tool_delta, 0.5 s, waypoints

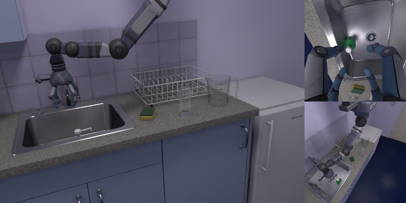R -417 391 1116, 1 100 0, 52 -1 85, 80, tips 0 -48 147, 48 0 147, 0 48 147, -48 0 147. Base. Camera 702, -2 35 94, 100 6 0

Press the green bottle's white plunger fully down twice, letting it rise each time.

R500499564500500500501t500500500i501500500m500501500r499500500
